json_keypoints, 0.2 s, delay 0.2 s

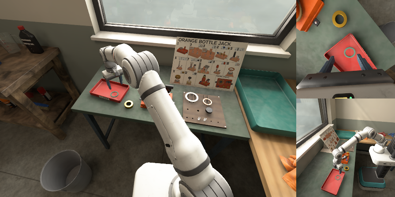R 620 418 91, 1 0 -100, -66 75 0, 72. Base. Camera 2 156 684, 65 5 -75, 8 -100 0
{"arm": {"points": [619.3, 417.5, 211.3, 650.4, 383.6, 91.3, 589.5, 452.5, 91.3]}, "base": [0.0, 0.0, 0.000]}

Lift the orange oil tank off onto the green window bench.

{"arm": {"points": [614.1, 342.6, 272.8, 650.6, 313.0, 153.2, 579.5, 371.4, 152.4]}}
